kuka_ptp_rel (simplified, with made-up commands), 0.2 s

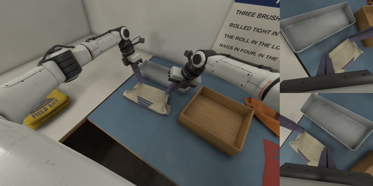R joints 84 -2 -102 44 105 -58 23, 602 86 43, 12 36 -92, 36 -88 -30, 2. L joints 72 28 -65 38 90 -85 -24, 621 253 42, 0 -38 -92, -49 -80 33, 2. Torso joints 374. Base. Head 25 48. Camera 141 34 522, 61 28 -74, 42 -91 0

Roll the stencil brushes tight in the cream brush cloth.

R: PTP_REL {A1 0.13, A2 0.01, A3 -0.93, A4 1.03, A5 -1.43, A6 1.04, A7 1.04}
R: GRIP(3.6)
L: PTP_REL {A1 -0.68, A2 0.65, A3 -0.35, A4 1.95, A5 -0.44, A6 1.49, A7 0.82}
L: GRIP(3.5)
